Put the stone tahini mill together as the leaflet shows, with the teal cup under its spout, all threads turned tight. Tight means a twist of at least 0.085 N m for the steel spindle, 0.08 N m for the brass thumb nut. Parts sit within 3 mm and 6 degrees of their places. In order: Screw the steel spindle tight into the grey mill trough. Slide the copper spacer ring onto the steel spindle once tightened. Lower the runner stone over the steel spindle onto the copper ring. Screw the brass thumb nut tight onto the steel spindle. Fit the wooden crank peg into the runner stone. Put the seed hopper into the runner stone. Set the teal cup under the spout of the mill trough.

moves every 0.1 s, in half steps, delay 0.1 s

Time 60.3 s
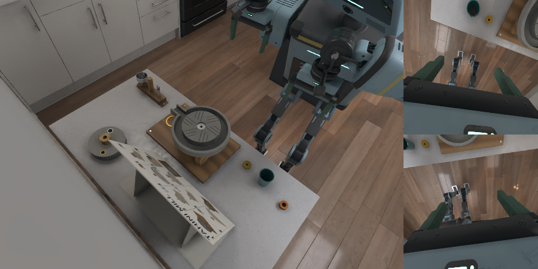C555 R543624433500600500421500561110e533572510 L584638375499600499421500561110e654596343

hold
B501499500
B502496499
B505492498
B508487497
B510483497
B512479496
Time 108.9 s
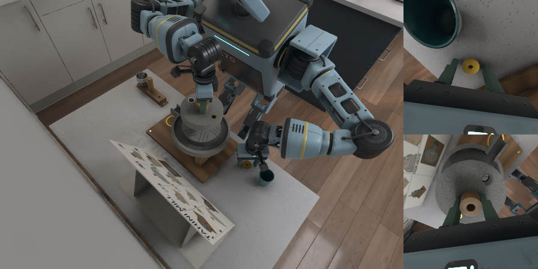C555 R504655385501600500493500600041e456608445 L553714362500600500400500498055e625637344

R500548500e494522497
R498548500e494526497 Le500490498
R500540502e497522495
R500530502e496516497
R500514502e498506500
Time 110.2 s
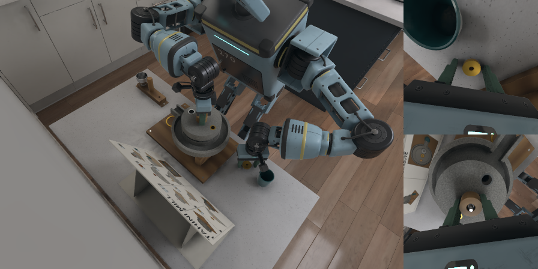C555 R504670385501600500493500600041e455615444 L553715362500600500400500498055e624636344

R500444502
R500442502
R500442500e507468505
R500444500e510468504
R500444502e510472502
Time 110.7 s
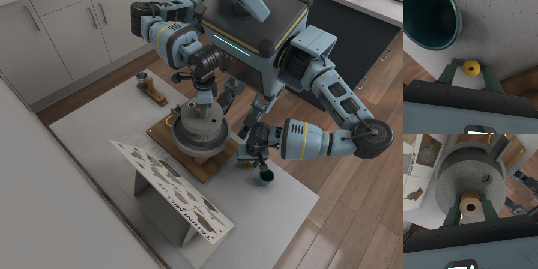C555 R504658385501600500493500600041e456608445 L553715362500600500400500498055e624636344

R502452502e508476503
R502462500e505480505
R502476500e504488503
Re502496500
hold
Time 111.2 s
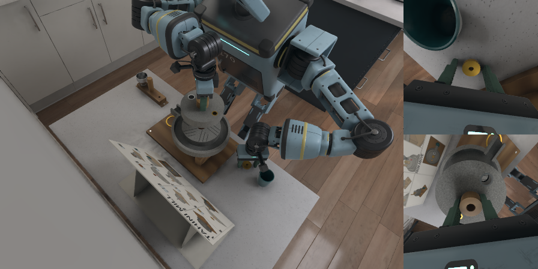C555 R504650385501600500493500600041e457605446 L553715362500600500400500498055e624636344

hold
R500502500500502500500
R500514500500506502500
R500522500
R502522500e496508501
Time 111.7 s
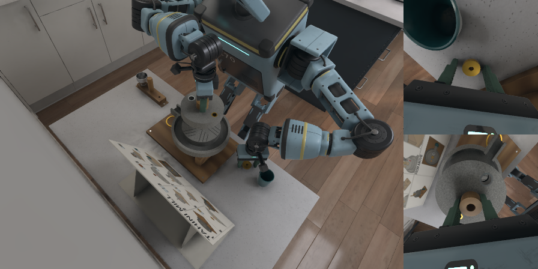C555 R504652385500600500495500600041e457606445 L553715362500600500400500498055e624636344

R502530502e494516499
R500540502e492522499
R500546502e494522497
R500546502e494524497
R500536500e496518497
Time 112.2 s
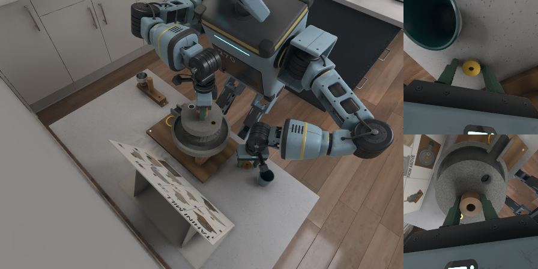C555 R504666385500600500495500600041e455614444 L553715362500600500400500498055e624636344

R500526500e498512498
R500510502e500502500
R500510502e498504500
Re498506500
hold
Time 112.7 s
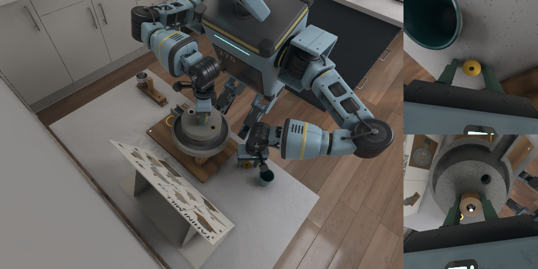C555 R504670385500600500495500600041e455615444 L553715362500600500400500498055e624636344

R500508502
R500494502
R500476502
R500458502
R500442500e505470505
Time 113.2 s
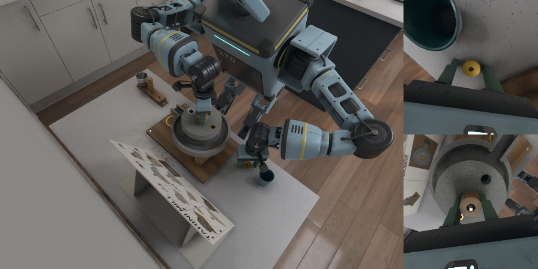C555 R504667385500600500495500600040e455614444 L553715362500600500400500498055e624636344

R500442500e507466505
R500444500e508472503
R502446502e505476505
R502446502e507472505
R502452500e508478503
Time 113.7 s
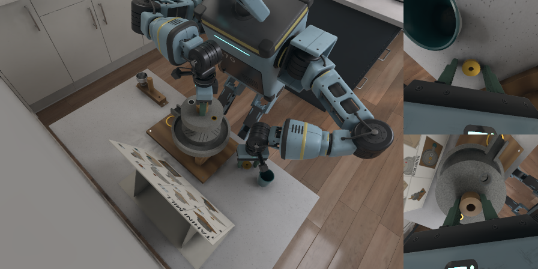C555 R504654385500600500495500600040e457607445 L553715362500600500400500498055e624636344

R500460500e505480505
R500476500e504488503
Re502496500
hold
hold
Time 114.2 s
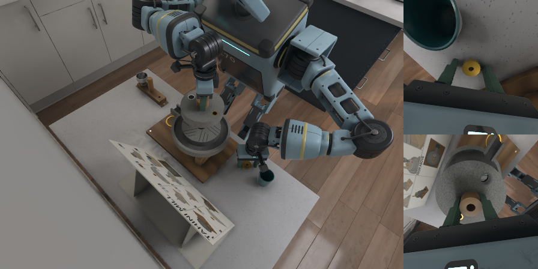C555 R504650385500600500495500600040e457605445 L553715362500600500400500498055e624636344

R502504502500504500500
R502516502500506502500e498502502
R500520502500504502500e498504500
R500518500e498508498
R502530500e497518495
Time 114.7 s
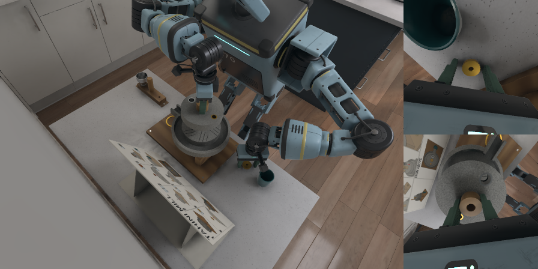C555 R504655385499600500498500600040e457606445 L553715362500600500400500498055e624636344

R502542502e492522499
R500548502e494520497
R500544502e494522497
R500536500e496520497
R500528500e498512498
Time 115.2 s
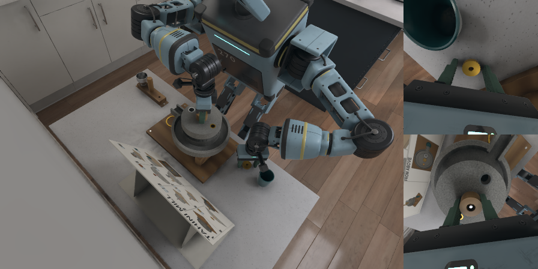C555 R504668385499600500498500600040e455613444 L553715362500600500400500498055e624636344

R500510502e500506498
Re498506500
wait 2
R500504502
R500498502
R499496504
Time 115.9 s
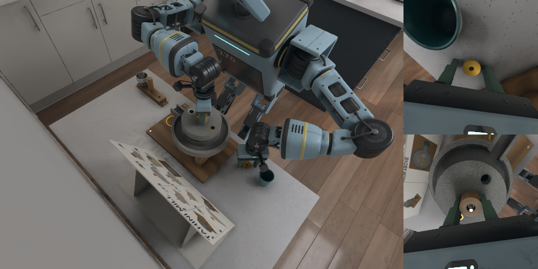C555 R504670385499600500498500600040e455615444 L553715362500600500400500498055e624636344

R499496506
hold
hold
hold
R499490504
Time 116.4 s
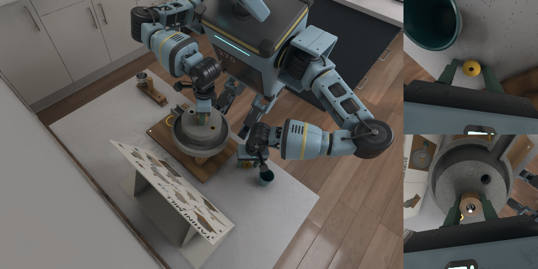C555 R504671386499600500498500600040e455615444 L553715362500600500400500498055e624636344

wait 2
R499494504502502500500 L500500502
R497496504
R497498504
R497496504
hold
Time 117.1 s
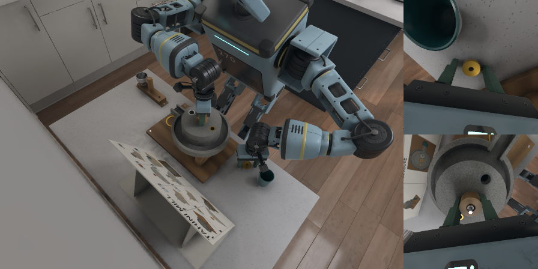C555 R504671386499600500499500600040e455615444 L553715362500600500400500498055e624636344

hold
R497502504500500500519 L500500500500500502475
R497500504 L500496500
R500480502502500500500 L500476502
R499454504502498500500e505470505 L498448502
R487432516500484502500e493458519 L491418503502496500500
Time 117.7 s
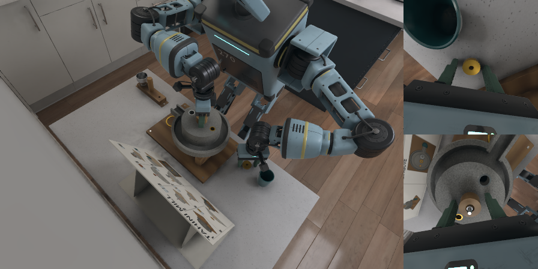C555 R504670386499600500499500600059e455615444 L553713362499600500400499498048e625635344

R469424535499468504500 L483396507502492500500
R446450564499444506500 L469386515500484498500
R429482583499424508500 L456384521500478498500e456452484
R421514590497416508500 L445390527500470500500e436448483
R423528590497416508500 L436396531500466500500e421444486
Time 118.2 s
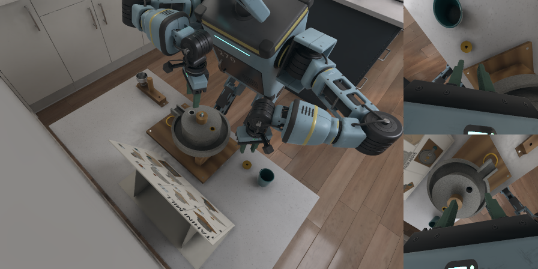C555 R494656398495600498460500592059e445608456 L547686365499600500401499487030e621626343

R425538590495416507500 L427404536500462498500e409440488
R426542588495416505500 L418410538500460498500e397438496
R428544589493416505500 L407422545500458500500e389440505
R430544587493418503500 L402440548500460500500e388448513
R433540584491420503500 L407460547500464500500e395460518
